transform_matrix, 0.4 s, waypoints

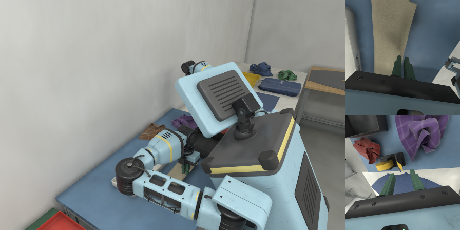R 571 -505 167, -33 0 -94, 94 1 -33, 40. L 356 8 53, 0 1 -100, -100 0 0, 8. Base. Camera -28 707 821, 47 -72 -50, -84 -54 -1
right matrix: -0.010 0.942 -0.334 0.571 1.000 0.012 0.003 -0.505 0.007 -0.334 -0.942 0.167; gripper: 0.040
left matrix: -0.003 -1.000 0.000 0.356 -1.000 0.003 0.007 0.008 -0.007 0.000 -1.000 0.053; gripper: 0.008
base: 0.000 0.000 0.000

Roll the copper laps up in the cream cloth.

right matrix: -0.013 0.944 -0.330 0.571 1.000 0.015 0.005 -0.505 0.010 -0.330 -0.944 0.167
left matrix: -0.003 -1.000 0.001 0.374 -1.000 0.003 0.010 0.006 -0.010 -0.001 -1.000 0.052; gripper: 0.009
base: 0.000 0.000 0.001
